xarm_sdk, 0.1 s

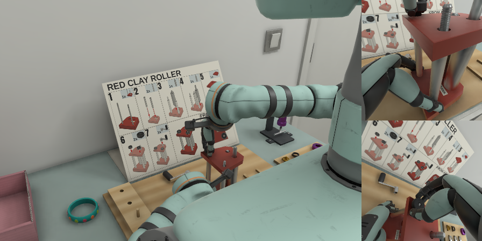R 463 -170 159, 0 1 -100, 91 -42 0, 23, tips 12 22 104, 18 57 106, 3 58 106. L 435 -175 36, -2 -68 -73, -100 0 2, 76, tips 15 6 104, 19 -81 107, 5 -84 107. Base. Camera -91 240 614, 76 -45 -48, -51 -86 0
right.set_servo_cartesian([462.9, -170.2, 159.2, -179.7, -0.3, 65.4])
right.set_gripper_position(240)
right.move_thumb(12.3, 22.0, 104.4)
right.move_index(18.1, 56.7, 105.9)
right.move_middle(3.4, 58.0, 105.9)
left.set_servo_cartesian([434.9, -174.7, 36.2, 178.1, -42.7, -88.6])
left.set_gripper_position(802)
left.move_thumb(14.5, 5.8, 104.0)
left.move_index(19.2, -81.5, 106.6)
left.move_middle(5.4, -84.3, 106.8)
base.move(0.0, 0.0, 0.0)

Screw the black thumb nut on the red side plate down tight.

right.set_servo_cartesian([461.9, -172.4, 158.7, -179.5, 0.2, 90.4])
right.set_gripper_position(284)
right.move_thumb(12.3, 19.0, 104.5)
right.move_index(18.2, 58.2, 106.0)
right.move_middle(3.4, 60.0, 105.9)
left.set_servo_cartesian([435.6, -174.4, 32.9, 179.8, -41.9, -89.4])
left.set_gripper_position(647)
left.move_thumb(7.3, -40.8, 99.0)
left.move_index(18.2, -62.9, 108.8)
left.move_middle(4.8, -67.7, 106.4)
base.move(0.0, 0.1, 0.0)
